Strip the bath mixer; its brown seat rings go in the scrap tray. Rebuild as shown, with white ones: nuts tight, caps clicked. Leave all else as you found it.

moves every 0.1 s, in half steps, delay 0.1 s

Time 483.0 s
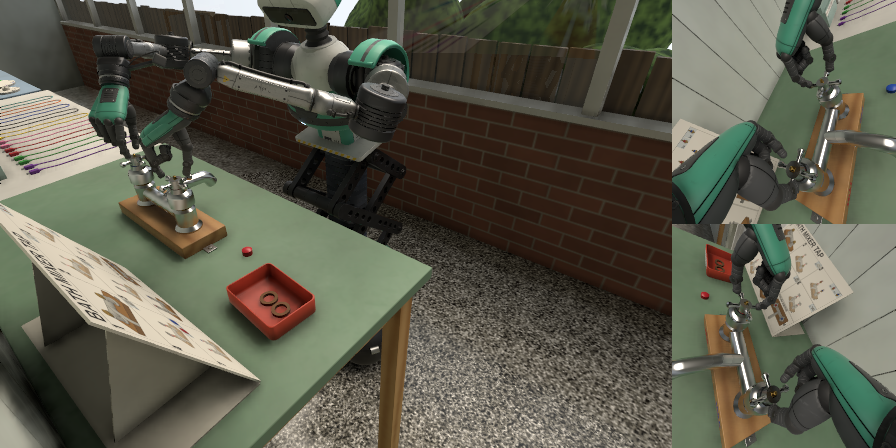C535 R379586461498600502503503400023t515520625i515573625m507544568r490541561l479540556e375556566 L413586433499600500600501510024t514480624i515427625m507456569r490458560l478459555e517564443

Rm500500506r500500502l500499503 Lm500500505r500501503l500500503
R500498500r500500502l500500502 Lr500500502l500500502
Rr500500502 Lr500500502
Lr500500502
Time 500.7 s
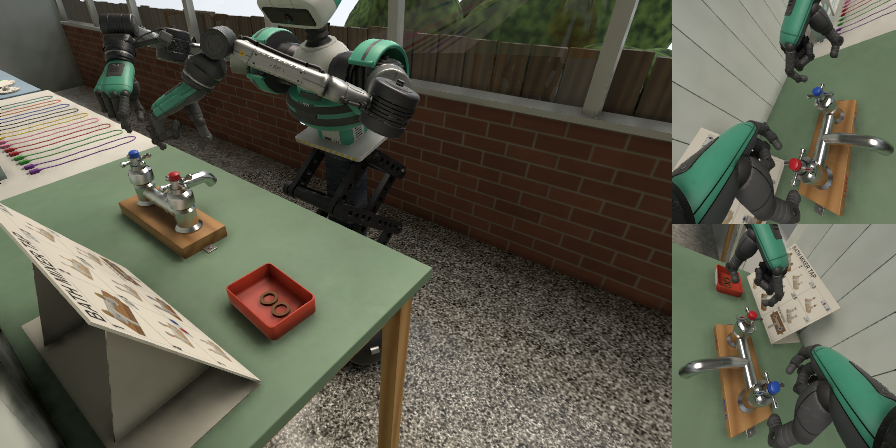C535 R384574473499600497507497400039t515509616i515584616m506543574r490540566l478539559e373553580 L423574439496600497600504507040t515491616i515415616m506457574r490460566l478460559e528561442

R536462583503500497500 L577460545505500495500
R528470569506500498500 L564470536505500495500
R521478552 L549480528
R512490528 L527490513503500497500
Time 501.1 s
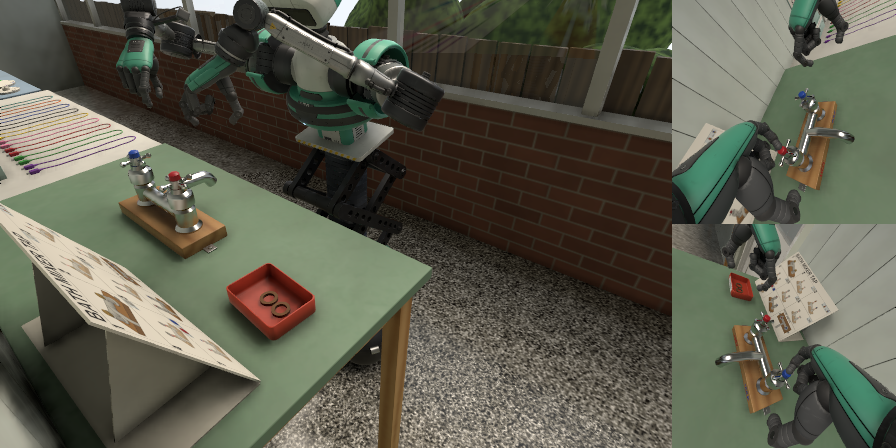C535 R390567489499600499507499400039t515509616i515584616m506543574r490540566l478539559e373552590 L438567448499600499600501507040t515491616i515415616m506457574r490460566l478460559e537560443

hold
L500500500502500499500
hold
hold
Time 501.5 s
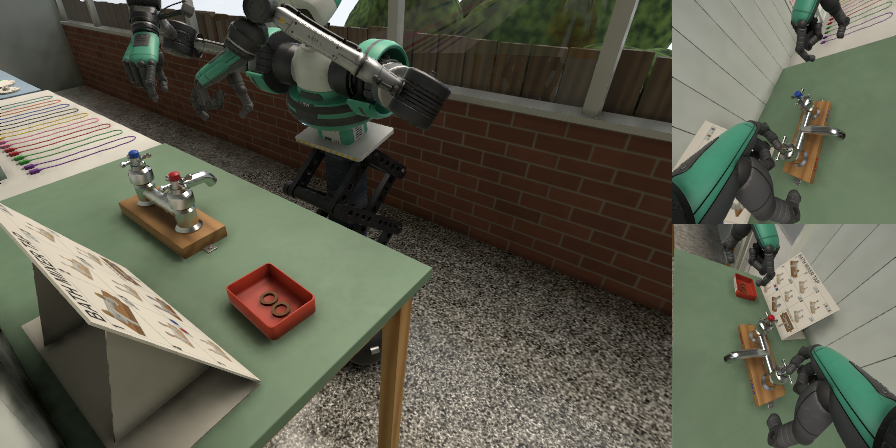C535 R391566491500600500507500400039t515509616i515584616m506543574r490540566l478539559e373552591 L440567449500600500600500507040t515491616i515415616m506457574r490460566l478460559e538559443

hold
hold
hold
hold
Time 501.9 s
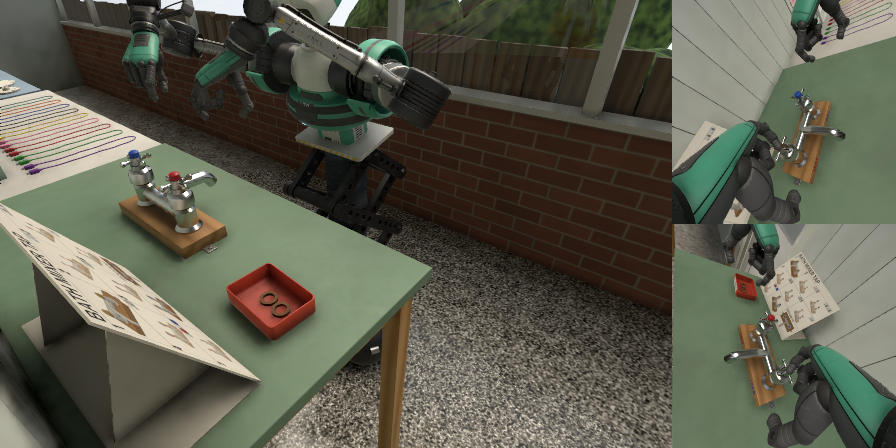C535 R391566491500600500507500400039t515509616i515584616m506543574r490540566l478539559e373552591 L440567449500600500600500507040t515491616i515415616m506457574r490460566l478460559e538559443

hold
hold
hold
hold
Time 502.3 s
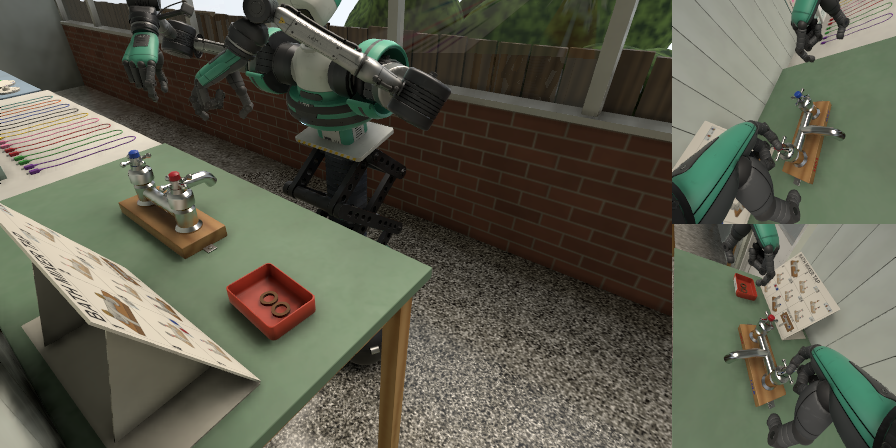C535 R391566491500600500507500400039t515509616i515584616m506543574r490540566l478539559e373552591 L440567449500600500600500507040t515491616i515415616m506457574r490460566l478460559e538559443

hold
hold
hold
hold
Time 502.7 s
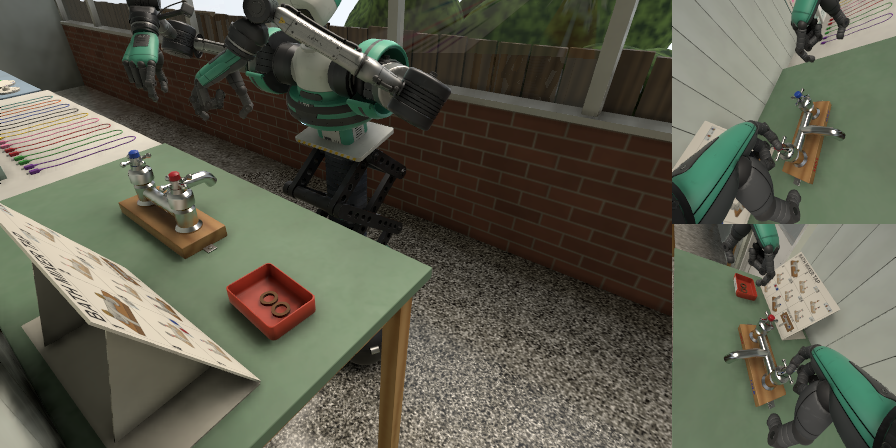C535 R391566491500600500507500400039t515509616i515584616m506543574r490540566l478539559e373552591 L440567449500600500600500507040t515491616i515415616m506457574r490460566l478460559e538559443

done
